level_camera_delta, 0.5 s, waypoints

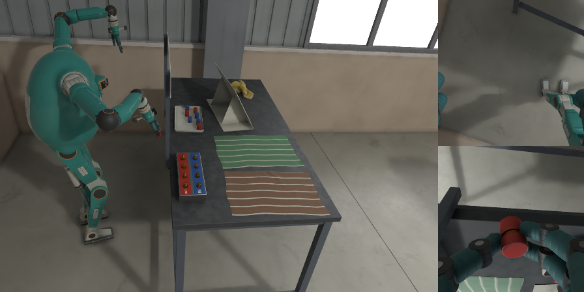R -240 975 1532, 41 91 12, -29 0 96, 15, tips 0 -15 144, 12 17 146, -12 16 146. L -612 795 2271, 11 99 5, 46 0 -89, 126, tips 0 75 145, 12 -74 147, -12 -74 147. Base. Camera 1060, 5 56 83, 100 -9 0

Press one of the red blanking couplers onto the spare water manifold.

R485494434499499500485t500524488i500479491m500478490 L500500500500500500500 B500500500
